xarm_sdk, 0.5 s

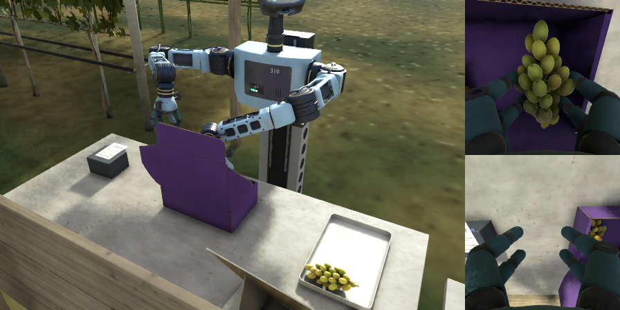R 395 -296 199, 15 0 -99, 0 100 0, 49, tips 19 -33 131, 19 33 131, -19 33 131, -19 -33 131. L 498 36 83, -1 26 -97, 1 97 26, 62, tips 19 40 131, 19 -38 131, -19 -26 131, -19 27 131. Base. Camera 1341 543 856, -73 -42 -53, -49 87 -1
right.set_servo_cartesian([395.2, -295.5, 198.6, 179.9, 8.5, 179.9])
right.set_gripper_position(374)
right.move_thumb(18.8, -32.8, 131.0)
right.move_index(18.6, 32.5, 131.0)
right.move_middle(-18.6, 32.9, 131.2)
right.move_ring(-18.6, -33.2, 131.1)
left.set_servo_cartesian([497.6, 36.0, 83.3, 165.0, -1.0, 179.5])
left.set_gripper_position(471)
left.move_thumb(18.8, 39.9, 131.3)
left.move_index(18.6, -38.2, 131.4)
left.move_middle(-18.6, -26.0, 130.7)
left.move_ring(-18.6, 27.3, 130.8)
base.move(0.0, 0.0, 0.0)

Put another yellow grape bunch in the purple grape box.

right.set_servo_cartesian([395.0, -295.2, 198.6, 180.0, 8.5, 179.9])
right.set_gripper_position(380)
right.move_thumb(18.8, -33.3, 130.6)
right.move_index(18.6, 32.6, 130.3)
right.move_middle(-18.6, 33.0, 130.5)
right.move_ring(-18.6, -33.1, 131.2)
left.set_servo_cartesian([498.7, 36.3, 41.5, 165.3, -0.8, 179.5])
left.set_gripper_position(361)
left.move_thumb(18.6, 35.5, 131.3)
left.move_index(18.6, -27.1, 130.2)
left.move_middle(-18.6, -14.9, 128.4)
left.move_ring(-18.6, 12.5, 127.0)
